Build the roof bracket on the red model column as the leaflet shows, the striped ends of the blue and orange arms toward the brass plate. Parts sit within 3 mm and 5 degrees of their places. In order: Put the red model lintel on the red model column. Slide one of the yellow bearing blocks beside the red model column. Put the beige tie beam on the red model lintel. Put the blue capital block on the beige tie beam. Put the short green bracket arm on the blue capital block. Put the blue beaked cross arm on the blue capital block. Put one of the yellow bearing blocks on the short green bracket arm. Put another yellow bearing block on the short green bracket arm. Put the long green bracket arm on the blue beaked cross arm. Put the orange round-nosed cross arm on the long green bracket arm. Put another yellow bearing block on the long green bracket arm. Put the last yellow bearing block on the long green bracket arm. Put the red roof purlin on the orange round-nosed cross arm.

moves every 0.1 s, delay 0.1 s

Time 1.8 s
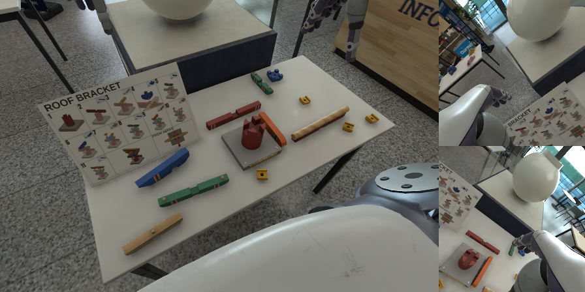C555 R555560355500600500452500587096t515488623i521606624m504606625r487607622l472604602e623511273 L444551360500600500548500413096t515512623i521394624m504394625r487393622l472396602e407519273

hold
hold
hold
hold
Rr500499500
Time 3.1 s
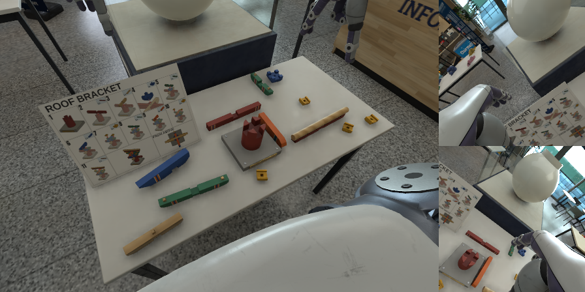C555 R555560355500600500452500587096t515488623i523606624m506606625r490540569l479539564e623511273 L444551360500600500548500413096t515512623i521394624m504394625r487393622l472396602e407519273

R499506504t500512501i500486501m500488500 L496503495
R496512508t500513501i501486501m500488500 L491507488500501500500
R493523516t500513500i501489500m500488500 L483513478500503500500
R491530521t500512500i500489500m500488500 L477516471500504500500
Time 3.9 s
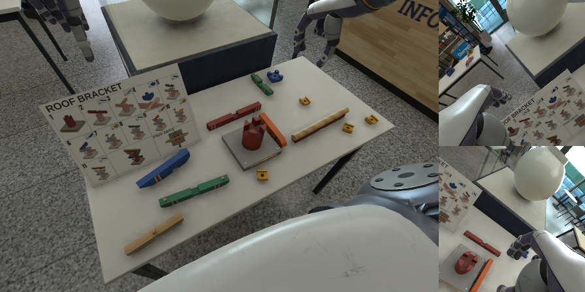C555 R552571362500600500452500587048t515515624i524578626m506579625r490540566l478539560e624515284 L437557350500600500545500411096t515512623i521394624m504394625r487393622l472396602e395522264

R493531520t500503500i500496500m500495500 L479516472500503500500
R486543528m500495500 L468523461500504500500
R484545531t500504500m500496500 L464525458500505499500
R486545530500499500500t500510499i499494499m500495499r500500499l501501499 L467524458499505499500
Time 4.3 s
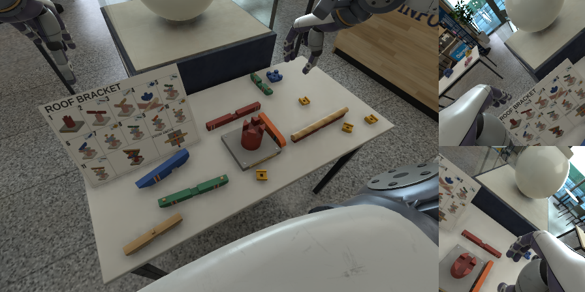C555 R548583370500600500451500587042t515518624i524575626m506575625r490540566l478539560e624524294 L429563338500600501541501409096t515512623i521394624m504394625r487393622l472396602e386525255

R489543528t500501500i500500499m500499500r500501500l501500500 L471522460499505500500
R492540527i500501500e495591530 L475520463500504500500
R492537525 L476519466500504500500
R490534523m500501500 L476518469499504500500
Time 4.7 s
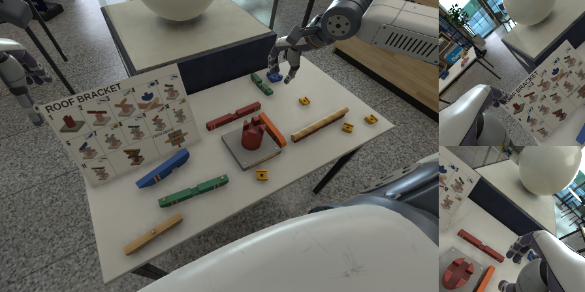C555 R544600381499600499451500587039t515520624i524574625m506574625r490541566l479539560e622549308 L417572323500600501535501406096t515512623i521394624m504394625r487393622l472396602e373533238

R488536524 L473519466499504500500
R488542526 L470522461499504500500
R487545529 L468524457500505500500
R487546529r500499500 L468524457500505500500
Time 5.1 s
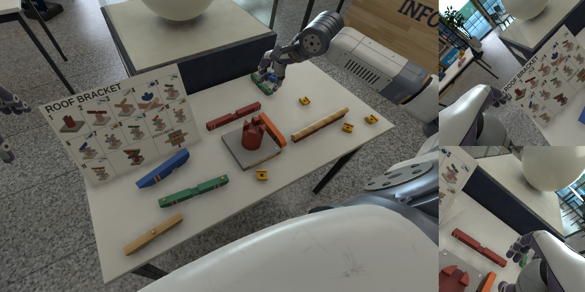C555 R540615391499600499451501587040t515519624i524574625m506574625r490541566l479539560e613577314 L407580309500600500530500405096t515512623i521394624m504394625r487393622l472396602e368540220

R487546530 L468524458500505500500
R488546530501499499500 L468524458499505500500
R488546530 L468525457499505500500
R488547529 L468524457500505500500
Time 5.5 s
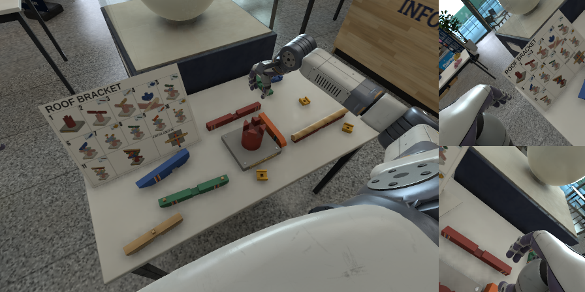C555 R534633403500600499450501587040t515519624i524574625m506574625r490540566l479539560e602591319 L395589292500600500523500403096t515512623i521394624m504394625r487393622l472396602e367548195

R489547528 L469523459500504500500
R490547527 L471522461500504500500
R492545523 L477517470500503500500
R494541518 L483512479500502500500
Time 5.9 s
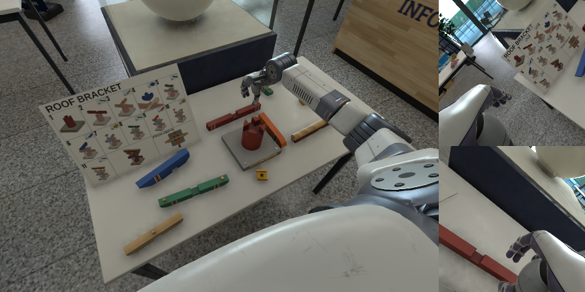C555 R530652413500600499450501586040t515519624i524574625m506574625r490540566l479539560e588599323 L383598276500600500517500401096t515512623i521394624m504394625r487393622l472396602e374553173

R497531512501500500500 L492506489
R499519507 L497503496
R500509502
R500503500 L500500500
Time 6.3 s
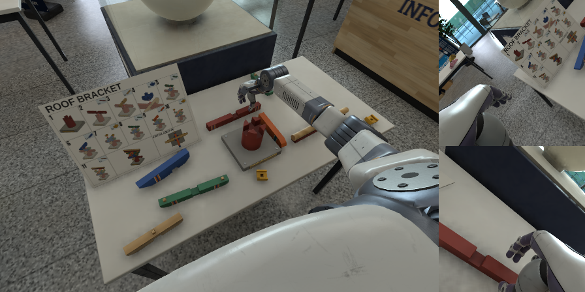C555 R528663417500600499450501586040t515519624i524574625m506574625r490540566l479539560e579603325 L380601272500600500516500401096t515512623i521394624m504394625r487393622l472396602e378553165

hold
hold
R501504500
R501509501
R500516500
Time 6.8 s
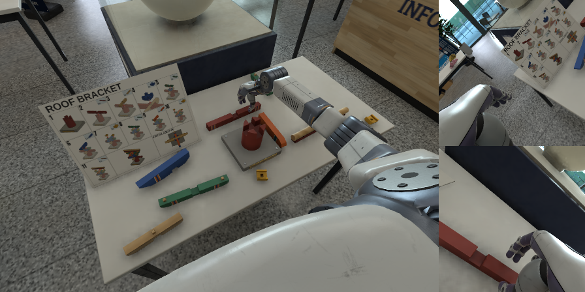C555 R528664417500600500450500586040t515519624i524574625m506574625r490540566l479539560e579604325 L380601272500600500516500401096t515512623i521394624m504394625r487393622l472396602e378553166

R500518501
R500517500
R500513500
R500507500
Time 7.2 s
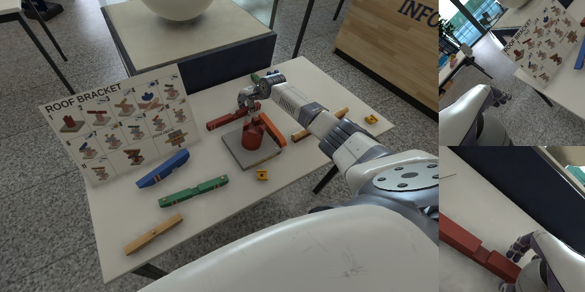C555 R528671417500600500450500586040t515519624i524574625m506574625r490540566l479539560e576605325 L380601272500600500516500401096t515512623i521394624m504394625r487393622l472396602e378553165

hold
hold
Rt500506500i500494500m500494500
Rt500512500i500488500m500488500
Rt500512500i500488500m500488500
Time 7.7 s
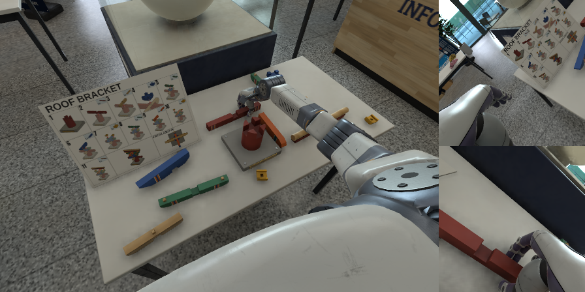C555 R528672417500600500450500586034t515522624i524571626m506571625r490540566l479539560e575606325 L380601272500600500516500401096t515512623i521394624m504394625r487393622l472396602e378553166

Rt500504499i500498499m500498499
Rt501512496i499495498m500496497r500501498l500501498
Rt502522492i498491496m500492495r500500497l500500497
R500499500t503525490i498487496m499488495r500500497
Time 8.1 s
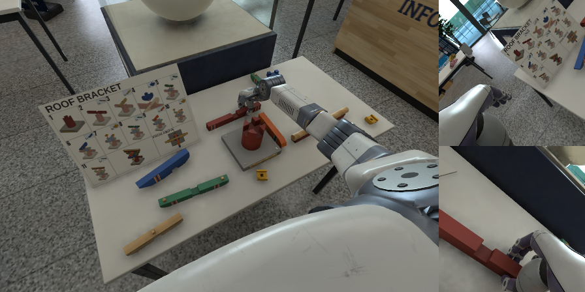C555 R528672417500600500450500586020t515530624i524565625m506565624r490540565l479539559e575606324 L380601272500600500516500401096t515512623i521394624m504394625r487393622l472396602e378553165

R500494500t502524491r500500497l501500497
R500487500i498486496m499487496r500500497
R501474499500500501500r500500497l501501498
R502462497500500502500r500500497l500500498
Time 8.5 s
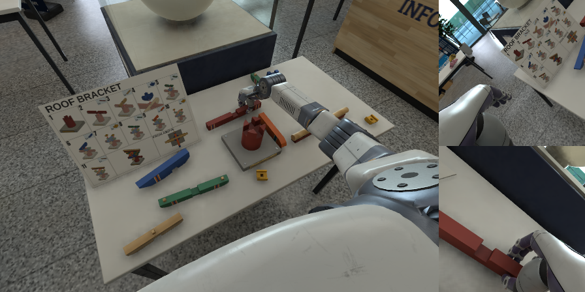C555 R528669417500600500450500586018t515531623i523564625m506564625r491540561l479539555e576605324 L380601272500600500516500401096t515512623i521394624m504394625r487393622l472396602e378553165

R504451493499500503500
R505446487498501503500m500489495r500501497l500500498
R509446479498501503500
R512450472498501503500e539479489
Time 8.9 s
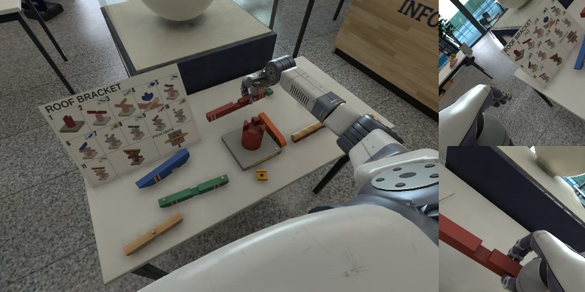C555 R530650413497600499450499587018t515531624i523564625m506564625r491540558l479539553e585601324 L380601272500600500516500401096t515512623i521394624m504394625r487393622l472396602e378553165

R516457464498500504500r499501499l500501499e545476483
R518465457497500504500
R520475451497500504500
R521484449497501504500r500501499l500501499
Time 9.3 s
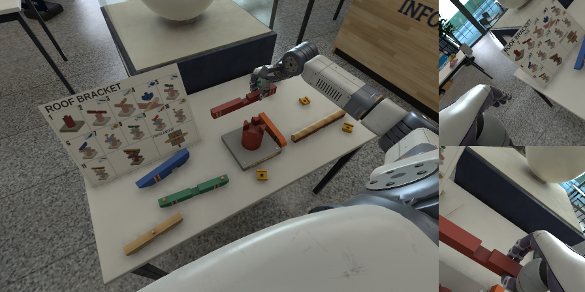C555 R536634399493600497451499587018t515531624i523564625m506564624r490541557l479540552e602592317 L380600272500600500516500401096t515512623i521394624m504394625r487393622l472396602e378553165

R519497452
R516506460497500503500
R509511474
R505511487
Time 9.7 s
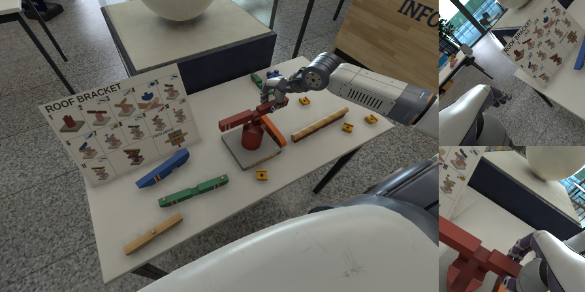C555 R543633382489599495452499588018t515531624i523564625m506564624r490542556l478541551e618577307 L380600272500600500516500401096t515512623i521394624m504394625r487393622l472396602e378553166

R501507495
R501503499
hold
hold
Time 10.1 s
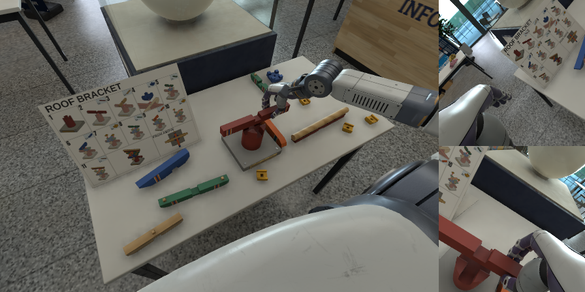C555 R544636380488599494452500587018t515531624i523564625m506564624r490542556l478541551e620574305 L380600272500600500516500401096t515512623i521394624m504394625r487393622l472396602e378553165

R500503500500500502500
R501506500500500503500
R501509499500499504500
R501509499500499504500
R500508500
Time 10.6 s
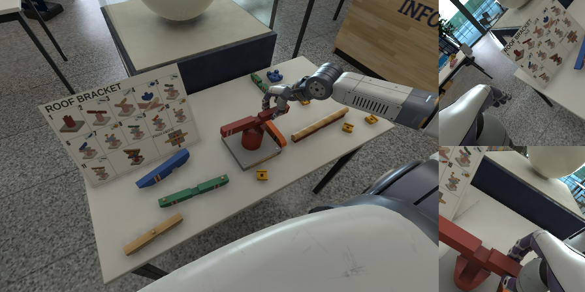C555 R544638380485599494451498587018t515531624i523564625m506564624r490542556l478541551e621574305 L380600272500600500516500401096t515512623i521394624m504394625r487393622l472396602e378553165

R500506500
R499504500500500499500
R499504499501500497500
R499503499502500496500
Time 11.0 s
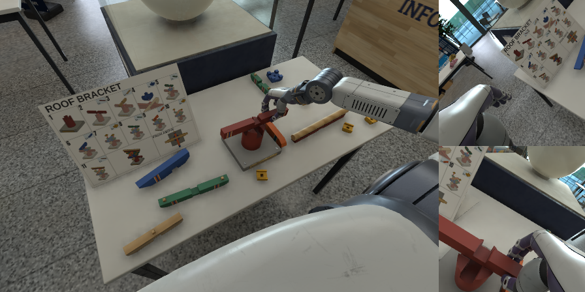C555 R544640380484598494451497587018t515531624i523564625m506564624r490542556l478541551e620576304 L380600272500600500516500401096t515512623i521394624m504394625r487393622l472396602e378553165

R499501499502500496500
R499500500
hold
hold
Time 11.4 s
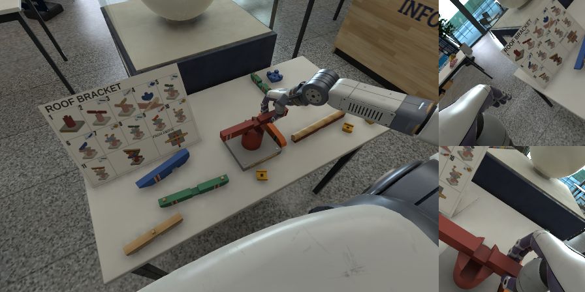C555 R544641380488599496451498587018t515531624i523564625m506564624r490542556l478541551e620578304 L380600272500600500516500401096t515512623i521394624m504394625r487393622l472396602e378553165

hold
R500502499
R500506499
R500510499
R500512500
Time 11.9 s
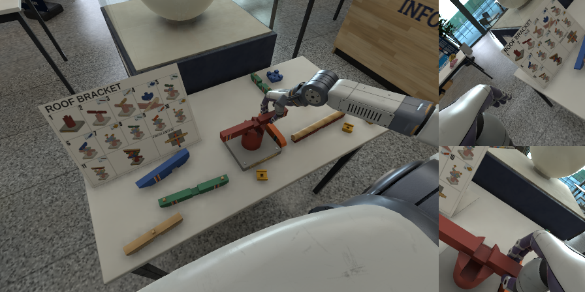C555 R544642379488599496451498587018t515531624i523564625m506564624r490542556l478541551e620578304 L380600272500600500516500401096t515512623i521394624m504394625r487393622l472396602e378553165

R500512500501500500500
R500509500
hold
R500501500t501519494i500490497m500492497r500501500
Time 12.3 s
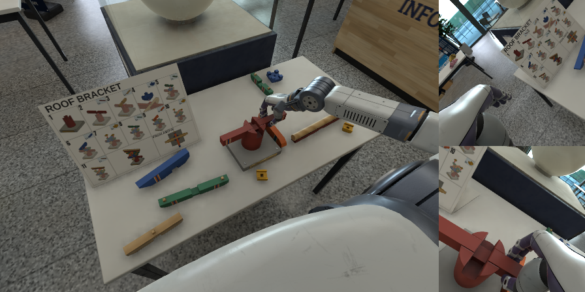C555 R543647379488599497451497587018t515531624i523564625m506564624r490542556l478541551e619582303 L380600272500600500516500401096t515512623i521394624m504394625r487393622l472396602e378553165

Rt500506498i500497499m500497499
Rt500499500i500501500m500501500r500499500
Rt500497500i499503500m500503500r500499500
Rt500495500i499505500m500505500
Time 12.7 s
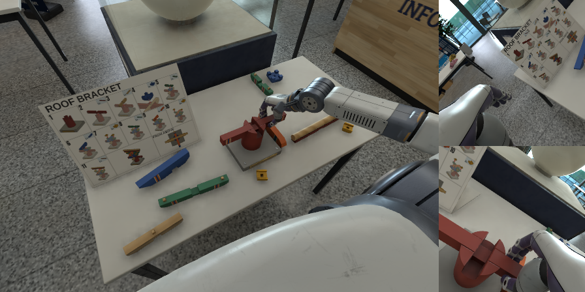C555 R543647380488599497451497587021t515529624i523565625m506565625r490543556l478541551e619582303 L380600272500600500516500401096t515512623i521394624m504394625r487393622l472396602e378553166

Rt500494500i500506500m500507500r500499504l500500503
Ri501504500m500504500r500499503l500499503
Rm500502501r500499507l501498506
Rl500499503
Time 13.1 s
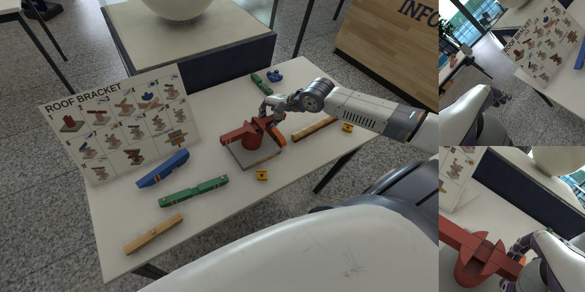C555 R543647379488599497451497587033t515523624i523571625m506571625r490541559l478541553e619582303 L380600272500600500516500401096t515512623i521394624m504394625r487393622l472396602e378553166

R500495500l500500503
R500489500t500498501i500502500m500501500r500500502l500500502
R500478498500501500500r500500502
R501471495500504499500t500495500i500505500m500505500l500500502
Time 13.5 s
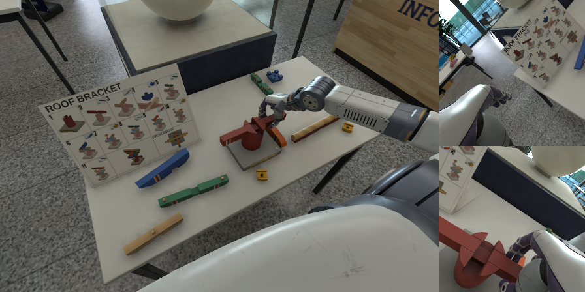C555 R543645379488599497451497587035t515522624i524572625m506572626r490540564l478540557e619581303 L380600272500600500516500401096t515512623i521394624m504394625r487393622l472396602e378553165

R503469486500508498500m500504500e511467498
R503473476500511497500i500502500l501500501e511483488
R504485463500514497500t500498500i500501500m500502500l501499501e510512472
R507497454500517496500i500501500m500501500
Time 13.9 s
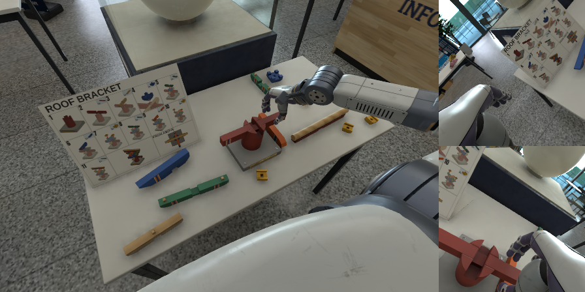C555 R544634375490600498459498591044t515517624i524576625m506576625r490540566l478540559e623571302 L380601272500600500516500401096t515512623i521394624m504394625r487393622l472396602e378553165

R508511449500519495500
R505520449500520495500
R500529452500518495500
R496536456499516496500
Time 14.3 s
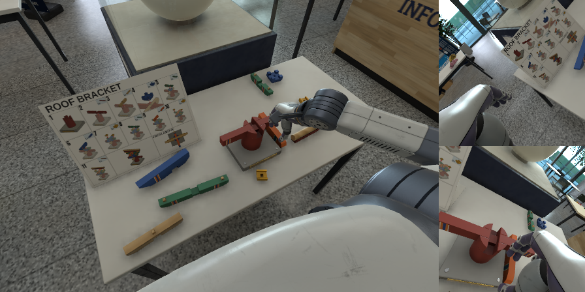C555 R547636357495600500482499598046t515516624i524577625m506577626r490540566l479539560e625584288 L380600272500600500516500401096t515512623i521394624m504394625r487393622l472396602e377553166

R490540464499511497500
R485543471499507498500
R482543482500503499500
R482540491
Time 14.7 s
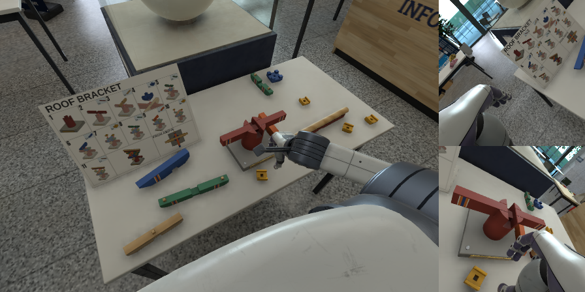C555 R545651342500600500499500600046t515516624i524577625m506577626r490540566l479539560e620599278 L380601272500600500516500401096t515512623i521394624m504394625r487393622l472396602e378553166

R486531497e485521495
R492520499e491511499
R497510500
hold
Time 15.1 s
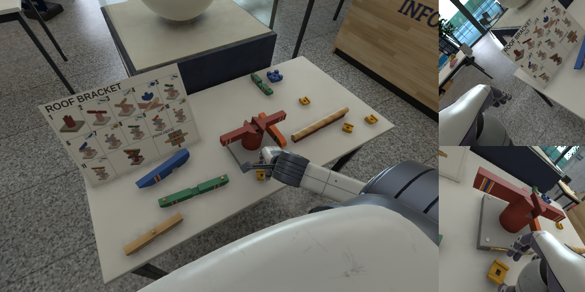C555 R539663339500600501499499600046t515516624i524577625m506577626r490540566l479539560e614608275 L380601272500600500516500401096t515512623i521394624m504394625r487393622l472396602e378553166

hold
hold
R501503500
R501507500499501500500
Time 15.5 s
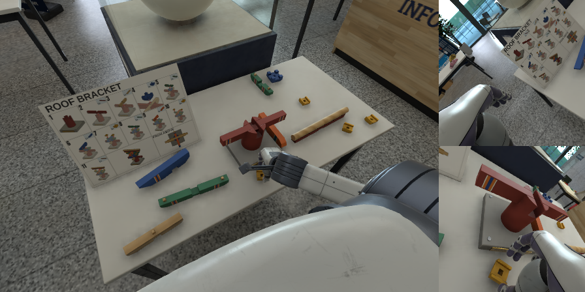C555 R539664339500600501499499600046t515516624i524577625m506577626r490540566l479539560e613608275 L380600272500600500516500401096t515512623i521394624m504394625r487393622l472396602e378553166

R501513500
R500516501
R500516500
R499512500
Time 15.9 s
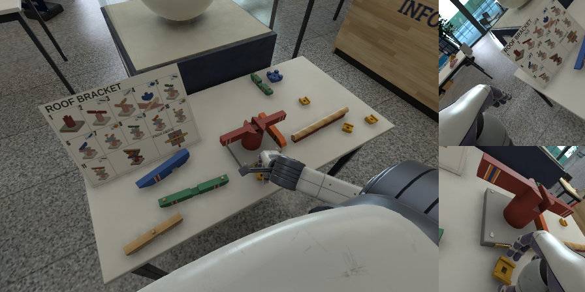C555 R539670339500600500500500600046t515516624i524577625m506577626r490540566l479539560e612610274 L380600272500600500516500401096t515512623i521394624m504394625r487393622l472396602e378553166

R500506500
hold
hold
R500500500t500505500i500495500m500495500
hold
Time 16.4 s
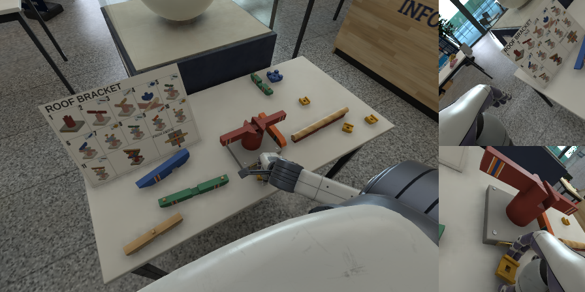C555 R539672339500600500500500600046t515516624i524577625m506577626r490540566l479539560e611611273 L380600272500600500516500401096t515512623i521394624m504394625r487393622l472396602e378553166

Rt500505500i500495500m500495500
Rt500504500i500495500m500495500
Rt500504500i500496500m500496500
Rt501500500i500499500m500499500
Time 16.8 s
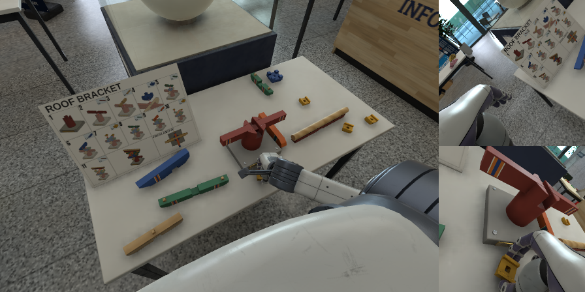C555 R539672339500600500500500600034t515521624i524570626m506571626r490540566l479539560e611611273 L380600272500600500516500401096t515512623i521394624m504394625r487393622l472396602e378553166

Rt501506499i500498500m500497499l500500499
Rt501513497i499495498m500494497r500500497l500500497
Rt501517496i499492498m500492497l501500497
R498499499r500500497
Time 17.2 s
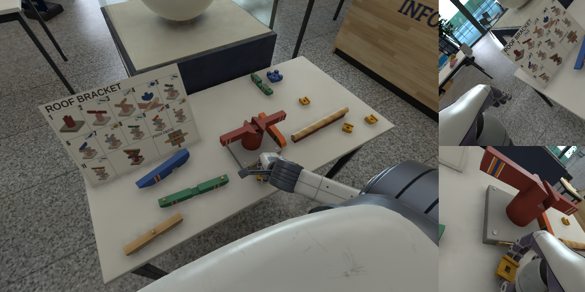C555 R539672339500600500500500600032t515523624i524570625m507569625r490540564l479539558e611611273 L380600272500600500516500401096t515512623i521394624m504394625r487393622l472396602e378553166

R494497497t501517496i499491498m499492498r500500497l501501497
R486497492
R477498487r500500497l500500498
R471499484r499500497l500500498
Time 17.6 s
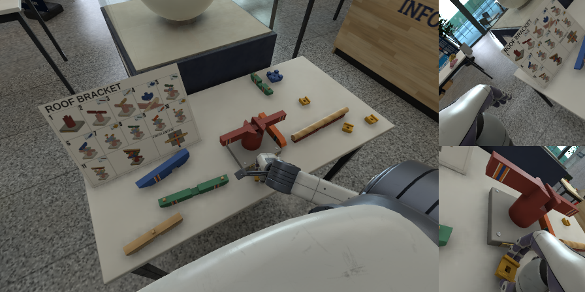C555 R536671337500600500500500600031t515523624i524569625m506569625r491540561l480540555e610612273 L380600272500600500516500401096t515512623i521394624m504394625r487393622l472396602e378553165

R469500483e478519496
R470500483e478518497
R472501484r500501498l500501498
R480502488
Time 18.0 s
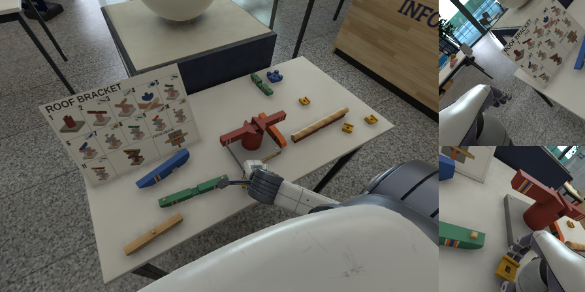C555 R524671330500600500500500600031t515523624i523569625m506569625r490540558l479540553e601620271 L380601272500600500516500401096t515512623i521394624m504394625r487393622l472396602e378553166

R488503493t501513497i499494499m500494498r500501499l500500499
Rt500504499i500498499m500498499r500500501l500499501
R498502499t500499500i500501500m500501500r500499501
Rt500497500i500503500m500503500r500499501
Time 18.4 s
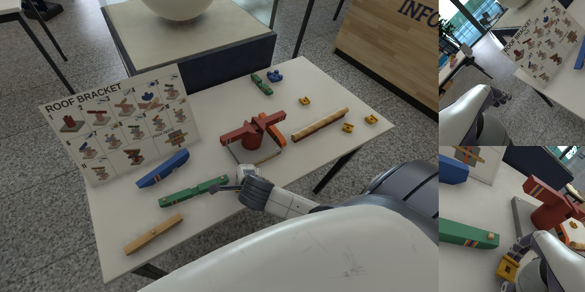C555 R520672328500600500500500600033t515522624i523570625m506570625r490541557l478540552e597624269 L380601272500600500516500401096t515512623i521394624m504394625r487393622l472396602e378553166

Rt500495500i500505500m500505500
Rt500494500i500506500m500507500r500500503l501500502
Rt500496500m500505500r500500504l500501504
Rt500499500r500499503l500500504
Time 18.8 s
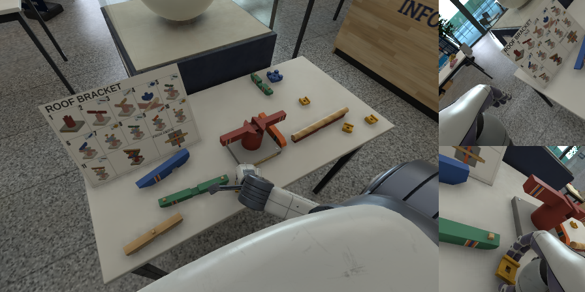C555 R520672328500600500500500600044t515517624i523576625m506576625r490540560l479540554e596624269 L380601272500600500516500401096t515512623i521394624m504394625r487393622l472396602e378553166

R501499500r500501504l500500503
R501496500r500501504
R500491500l500500502
R500485500r500500502
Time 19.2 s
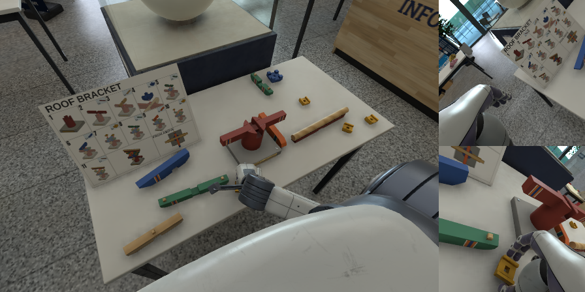C555 R520671328500600500500500600046t515516624i523577625m506577625r490540565l478540558e597624269 L380601272500600500516500401096t515512623i521394624m504394625r487393622l472396602e378553166

R500480500
R500481500
R500486500l501499501
R500493500
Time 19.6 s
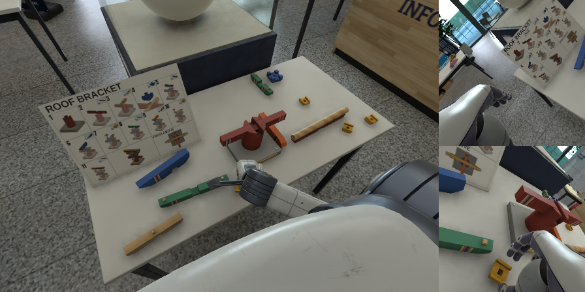C555 R520664328500600500500500600046t515516624i523577625m506577625r490540566l478540559e597623270 L380601272500600500516500401096t515512623i521394624m504394625r487393622l472396602e378553166

hold
hold
R497493499500498500500t500501500
R492485496500495500500t501505500i500498500m500498500r500500499l500500499
R482476490500492500500t500502500m500497500r499500500l500501500e493503512
